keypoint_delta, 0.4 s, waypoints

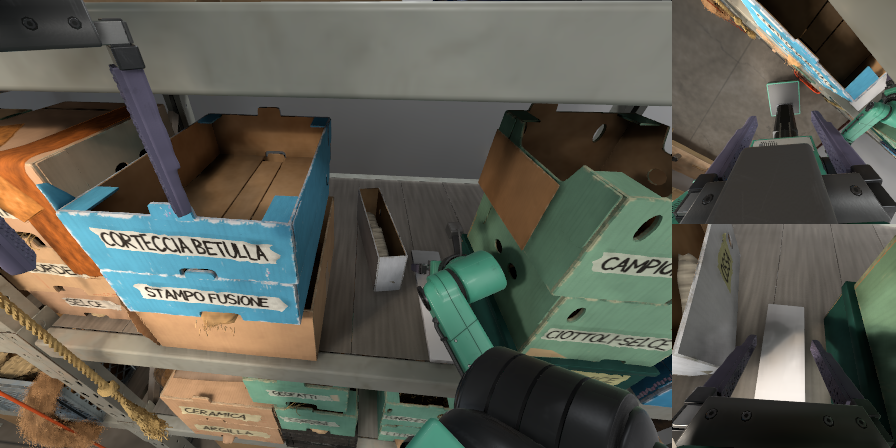R 235 488 449, 7 70 71, 100 0 -9, 80. L -156 112 146, 0 100 0, 77 0 64, 80. Camera 1583, 0 62 79, 100 0 0

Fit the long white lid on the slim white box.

R500529499499501501499500502 L500500500500500500500500500
